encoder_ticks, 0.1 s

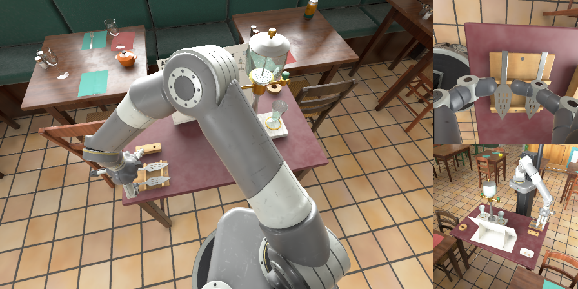R joints -46 50 35 100 -57 51 68, 242 539 805, 5 1 -100, 92 38 5, 18, tips 0 -24 157, 30 123 158, 0 17 158, -30 123 159. Torso joints 732. Base. Camera 6 170 1585, 50 10 -86, 19 -98 0
1526,2613,2451,3181,1400,2631,2824,18,0,-24,157,30,123,158,0,17,158,-30,123,159,732,0,0,2048

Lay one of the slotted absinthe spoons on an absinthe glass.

1520,2628,2440,3181,1394,2608,2840,21,0,-23,158,30,125,157,0,21,160,-30,125,157,732,0,0,2048
